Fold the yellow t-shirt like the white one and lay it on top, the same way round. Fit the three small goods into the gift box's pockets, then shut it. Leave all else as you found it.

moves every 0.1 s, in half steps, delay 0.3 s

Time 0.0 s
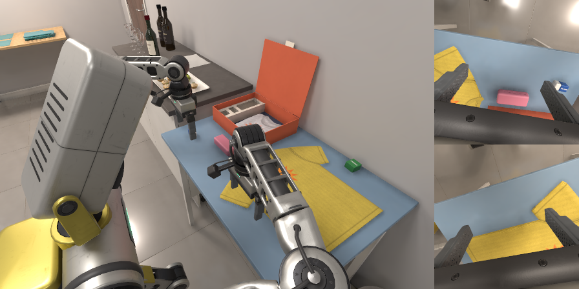C540 R513639351500600500455500589110e528594281 L468622416500600500455500589110e396570424

hold
B501500502
B502500509
B504500518
B506500527
R499500502 B508500536
L499500502 B510501544
L497500501 B512501551
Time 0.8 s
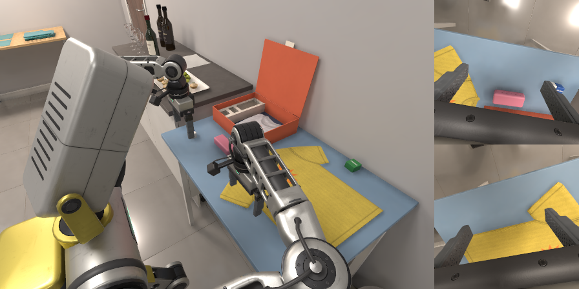C540 R512639356500600500450500587110e531594287 L464622419500600500450500587110e392570423

B513501558
B515500564
B516501570
B517501574
B518501578
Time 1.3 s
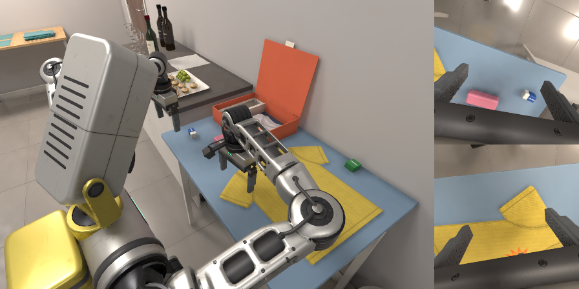C540 R506639377500600500434500575110e538594313 L446622429500600500434500575110e375571418

R497500501 L498500499 B518501580
B518502582
B519502582
R500500500 B519501582
B518501580
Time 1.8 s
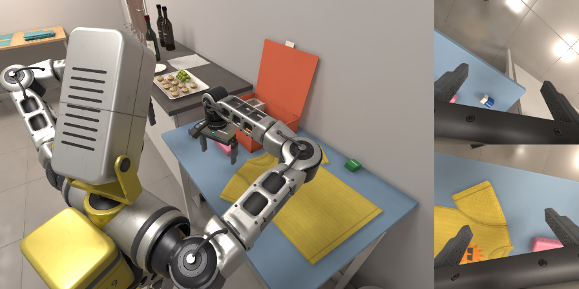C540 R490639405500600500415500553110e539594352 L418622436500600500415500553110e352571405

B518501578
B517501575
B516501570
B515501565
B514501559
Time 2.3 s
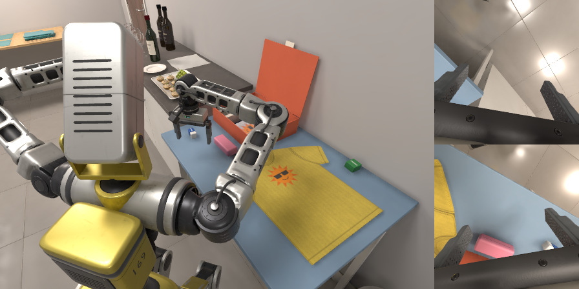C540 R467639426500600500403500525110e529594391 L388622435500600500403500525110e335571386

B512501552
L502500501 B510501544
R503500499 B508500536
B506500528
B504500520
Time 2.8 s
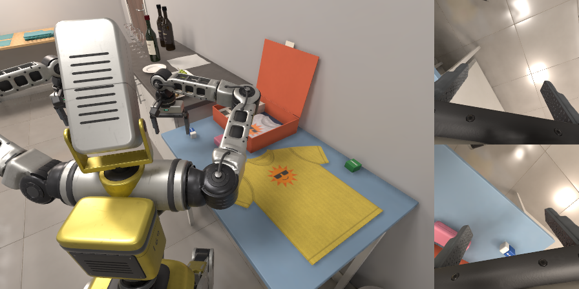C540 R447639437500600500400500504110e515594416 L368622429500600500400500504110e326571370

B502500511
L502500501 B501500501
B502500491
R502500501 B504500482
L499500502 B506500474
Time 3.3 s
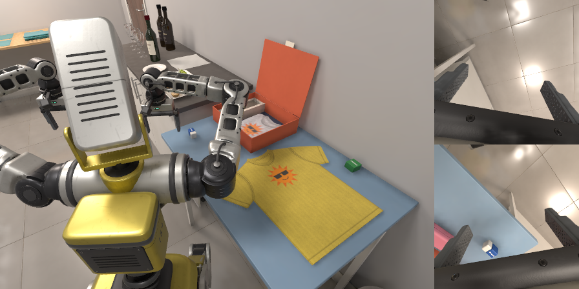C540 R441639439500600500400500498110e510594422 L362622427500600500400500498110e325570365

R502500501 L501500503 B508500466
B510499458
B512499450
R502500501 B513499442
B514500436
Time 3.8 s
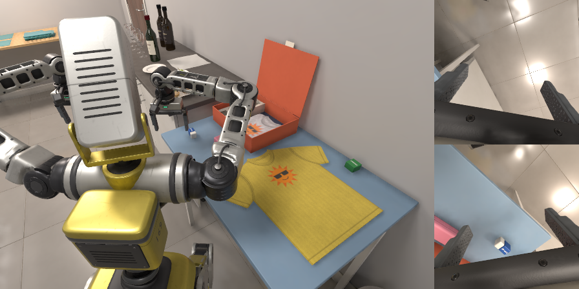C540 R452639442500600500400500509110e519594418 L373622438500600500400500509110e329570381

B515499431
L502500501 B517499427
B518499423
B518499420
R501500498 B518498418
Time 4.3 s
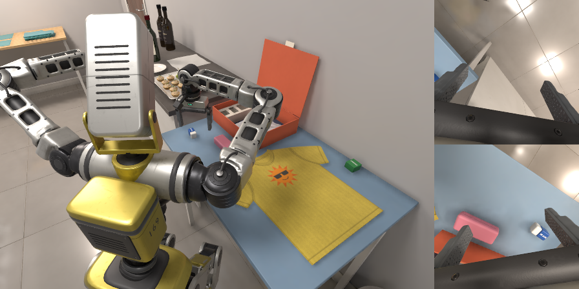C540 R478639444500600500406500533110e537594404 L400622459500600500406500533110e343570415

B518498418
B518499418
B518499419
B518499422
B517499425
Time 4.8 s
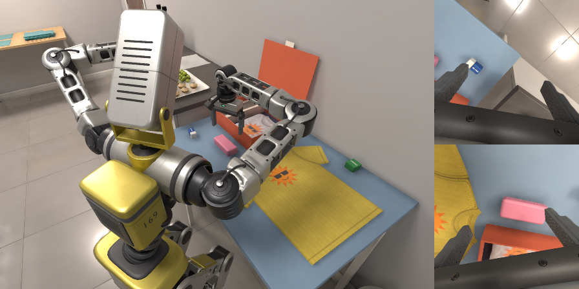C540 R510639437500600500420500560110e554594381 L440622475500600500420500560110e373570450

B516499429
B515499434
B513499440
R499500502 B512499447
B510499454
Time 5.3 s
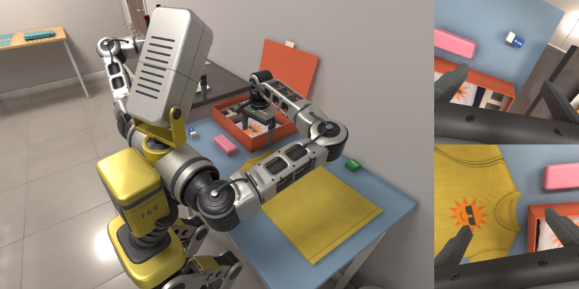C540 R535639423500600500439500580110e562594357 L479622479500600500439500580110e407570473

L497500501 B509500462
B507500470
B505500479
B502500488
R497500501 L498500499
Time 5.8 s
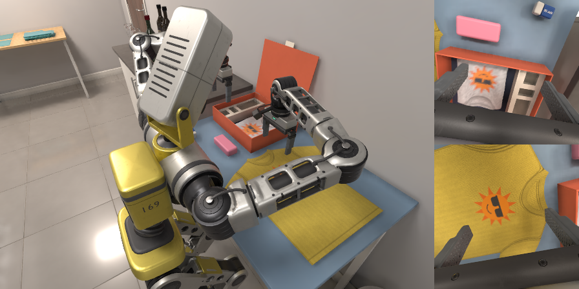C540 R548639412500600500453500588110e564594342 L501622476500600500453500588110e429570482

L497500501
hold
hold
hold
R503502492500504500500
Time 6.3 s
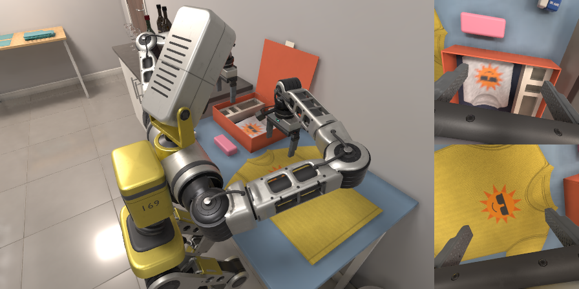C540 R549639410500600500455500589110e564594340 L504622476500600500455500589110e432570483

R505504480500510500494
R509508467500518500500
R513510458500524500495
R516514448500530500500
R519516441500536500495
R519516439500538500500
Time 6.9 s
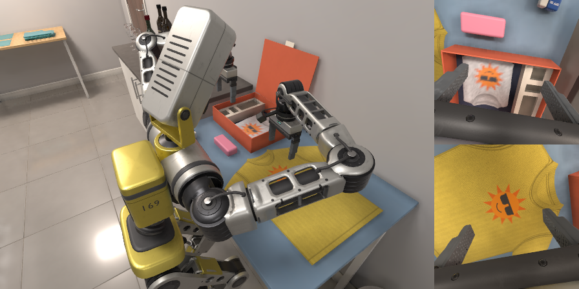C540 R550640405500600500464500593099e565595334 L504622476500600500455500589110e432570483

R519514439499536502494
R517514438499536502500
R518516436498536499495
R520516437498536499500
R520514437500536500494
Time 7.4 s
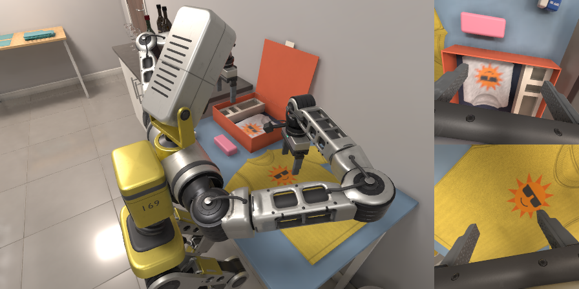C540 R555644389500600501496499600088e566598316 L504622476500600500455500589110e432570483

R520516437500536500500e484506437
R519516439500536500494
R519514439500538500500
R518516436499538502495
R518516436497536501500
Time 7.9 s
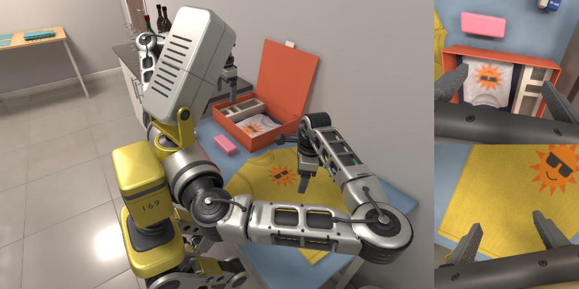C540 R561648372500600500530500595070e563601298 L504622476500600500455500589110e432570483

R519516439498536499494
R519514439500536500500
R519514439500536500495
R519516439500536500500
R519516441498534499497
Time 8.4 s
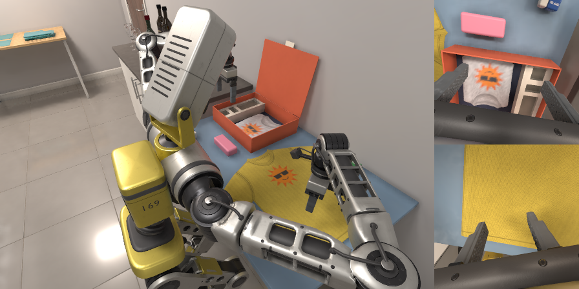C540 R566652355500600500561500579060e555605282 L504622476500600500455500589110e432570483

R516512448498530499500
R512510460500524500500
R508508471500516500500
R505504480500510500500
hold
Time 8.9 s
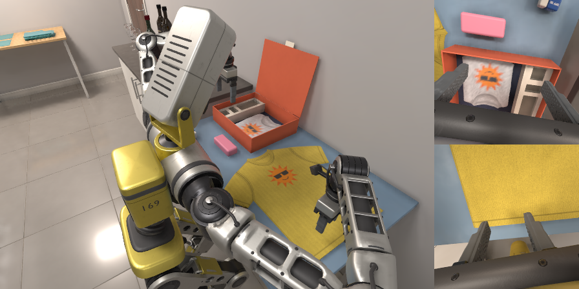C540 R570656340500600500582500557052e546609271 L504622476500600500455500589110e432570483

R501500498500502500500
hold
hold
hold
L497500501
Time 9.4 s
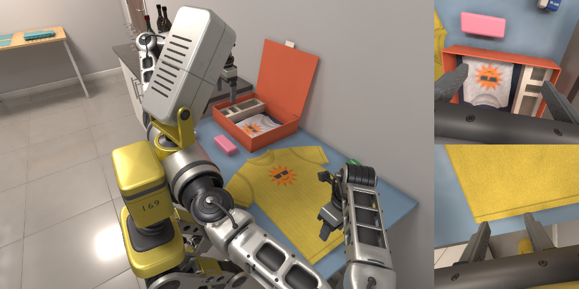C540 R571657337500600500586500551052e545609270 L504622476500600500455500589110e432570483

L494498504499498497500
L490498509
L487498512497498497500e481508500
L484496516497496497500e475508500
L479496516496496494500e470514502
L477498517494496494500e465520503
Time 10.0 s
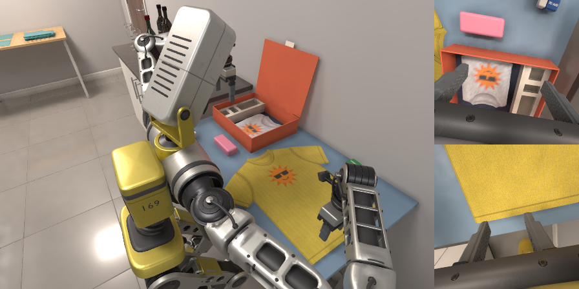C540 R571657337500600500586500551052e545609270 L502622477502600499454502589110e429572484

L476502519492498493500e463526504
L474502519493498491500e463530504
L475504517491498490500e462536506
L476508513489500490500e464542506
L480512510489502490500e468546508
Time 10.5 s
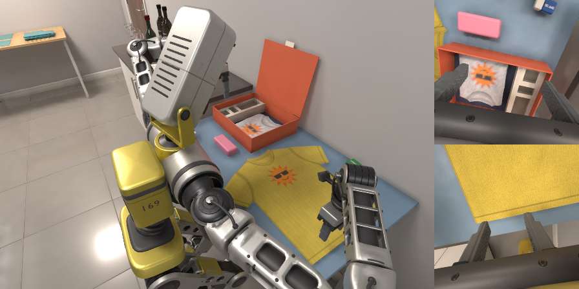C540 R571657337500600500586500551052e545609270 L496621482509599493452511587110e420578484

L483514505487504489500e471552509
L487516500486508486500e478556509
L494520494486512486500e483560511
L503520486486514486500e493564514
L509520480486518486500
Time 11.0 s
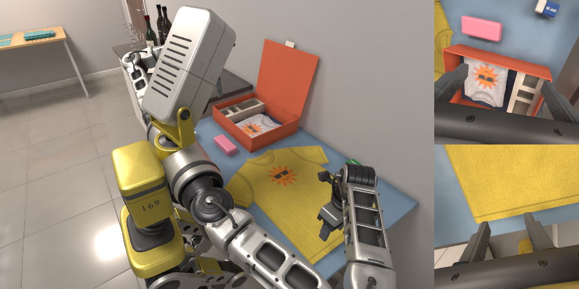C540 R571657337500600500586500551052e545609270 L491625484519596480456526586110e411592487

L516520474486522485500e511564517
L522516467486526485500e524562517
L528512461488530485500e536558519
Re499498502 L532508456492534487500e546550520
L536504451496536486500e555542519
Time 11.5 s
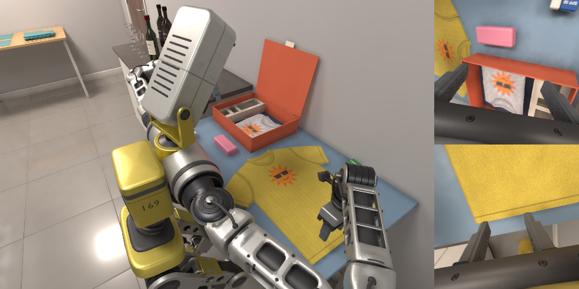C540 R571657337500600500586500551052e545609270 L494630478527589464478543588110e413609491

L540500446498538487500e559532519
Re500494500 L540496442500540487500e568522518
L536490440504542489500e576510514
L532488439508542490500e573496511
L529486440512542489500e571488508
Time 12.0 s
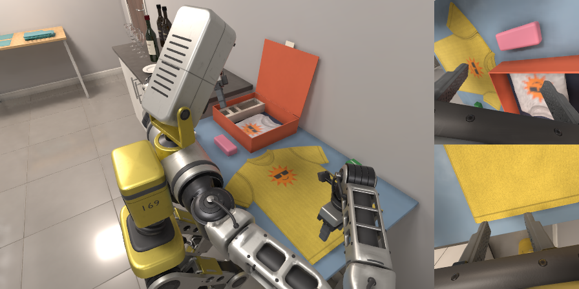C540 R571657337500600500586500551052e545609270 L504630465523584451514546587110e428619496

L527486442516540491500e573480504
L522486444517538493500e570472501
L518486449519538494500e566464498
L514488454521536495500e560460492
L510488459522534497500e556456490
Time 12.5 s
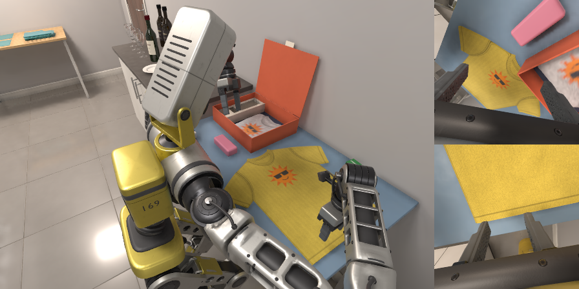C540 R571657337500600500586500551052e545608270 L511627448511589456550534580110e448615497

L506490464524530498500e549452488
L506492470524526498500e541450485
L504492476524524498500e536450483
L503492480522522499500e529452483
L502494484522518499500e525458483
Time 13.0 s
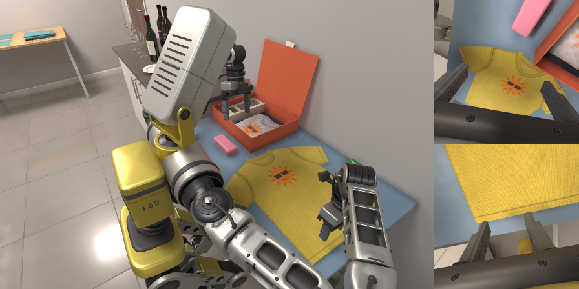C540 R571657337500600500586500551052e545608270 L514624438503596474573516566110e463603494

L500496487519514500500e519460483
L501496492517512500500e514464484
L500496494515510499500e512470485
L499496496513508500500
L499496497508506501500
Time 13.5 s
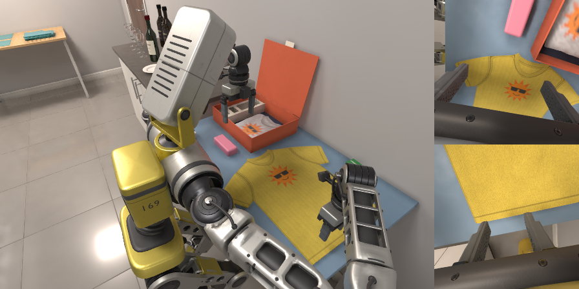C540 R571657337500600500586500551052e545608270 L514623434500600493583504555110e470591490

L500498500504504499500e502488494
L500500500e499490497
hold
L500500500500500500500
hold
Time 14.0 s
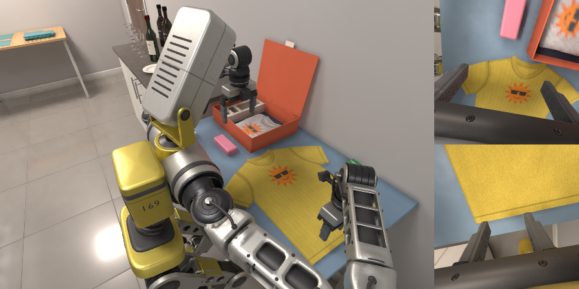C540 R571657337500600500586500551052e545608270 L514622433500600500586500551110e471587488

hold
R500502500 L502514494500500500496
R502506501 L507528487500500500487
R503510499 L511546481
R501512498 L514558477500500500487
R501514498 L514572473
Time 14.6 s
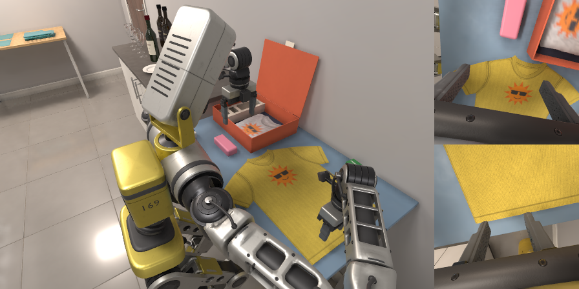C540 R571658337500600500586500551052e545608270 L515625432500600500586500551097e472588487

R500516500 L515578469500500500487
R500518500 L515578469e531524490
R500518500 L516572474500500500488
R501516498 L512566479
R501516498 L509562482500500500491
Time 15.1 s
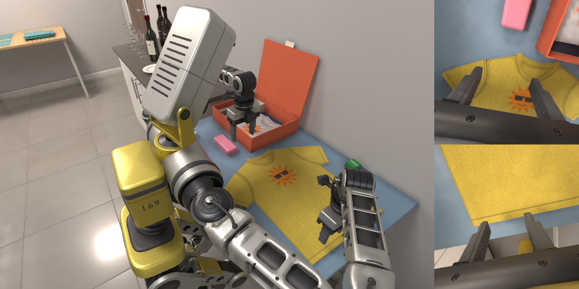C540 R572662336500600500586500551052e544609269 L519644425500600500586500551071e481595485

R500518500 L507556487
R500518500 L505552491
R500518500 L504546495
R500518500 L504544495
R500516500 L503538497
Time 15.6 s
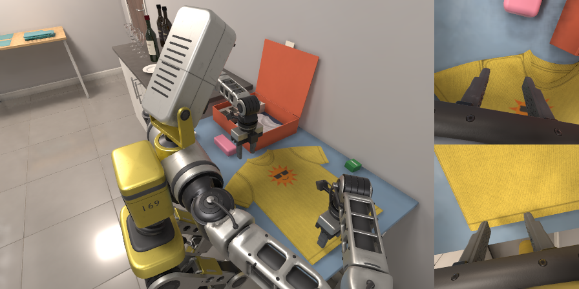C540 R572666336500600500586500551052e544611269 L521660420500600501586500551050e487603483

R501516498 L501534496
R501514498 L501526498
R500512500 L501520498
R500508500 L500512500
L500508500
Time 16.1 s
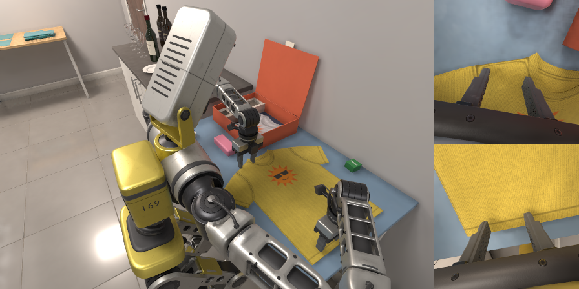C540 R572671336500600500586500551052e544612269 L522670419500600501586500551050e488608483

R500502500
hold
hold
hold
R500502500 L500500500
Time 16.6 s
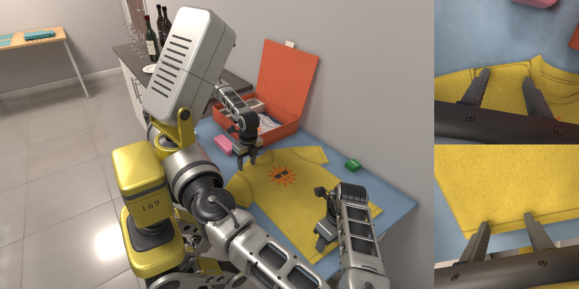C540 R572672336500600500586500551052e544612269 L522672419500600500586500551050e488610483

R500504500 L500502500
R500506500 L500506500
R500506500 L500506500
R500506500 L500506500
R500506500500500500497 L500506500
R500506500500500500496 L500506500
R500508500 L500504500
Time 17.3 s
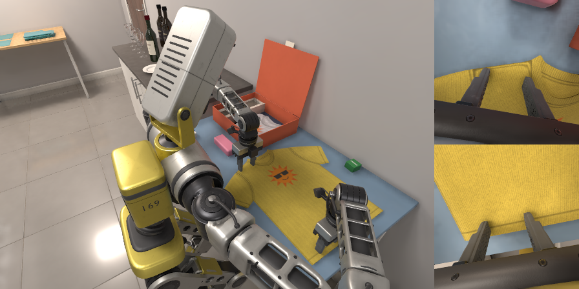C540 R572673336500600500586500551052e544612269 L522673419500600500586500551050e489610483

R500508500 L500506500
hold
R500506500499500502497 L500504500500500500495
L500506500
hold
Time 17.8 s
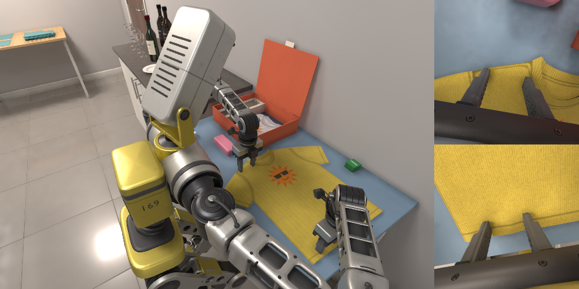C540 R572674336500600500586499551048e545612269 L522674419500600500586500551050e489611482

hold
R501506498500500500495 L500504500499500502494
hold
hold
L500506500
R500506500499500502494 L500506500500500500495
